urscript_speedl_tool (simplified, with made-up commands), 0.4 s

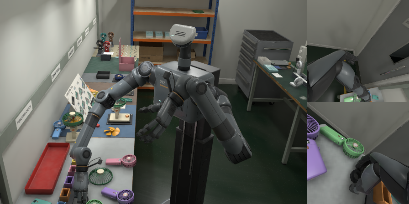R -304 1112 1126, 0 100 0, 1 0 -100, 54, tips 17 11 123, 27 82 125, 6 82 125, -13 41 66. L -20 544 928, -83 53 16, -4 -35 94, 96, tips 17 13 122, 29 -106 123, 6 -107 125, -18 -107 121. Base. Camera 1128, 2 44 90, 100 -4 0

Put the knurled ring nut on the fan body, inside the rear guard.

right: speedl(in_tool([0.000, 0.000, 0.003, 0.00, 0.00, 0.00]), a=5)
right: rq_move(146)
right: set_thumb([0.000, 0.016, 0.000])
right: set_index([0.000, -0.020, 0.000])
right: set_middle([0.000, -0.020, -0.001])
right: set_ring([0.000, 0.000, 0.000])
left: speedl(in_tool([0.000, 0.000, 0.000, 0.00, 0.00, 0.00]), a=5)
left: rq_move(0)
left: set_thumb([0.000, 0.000, 0.000])
left: set_index([0.000, 0.000, 0.000])
left: set_middle([0.000, 0.000, 0.000])
left: set_ring([0.000, 0.000, 0.000])
set_base([0.000, 0.000, 0.000])
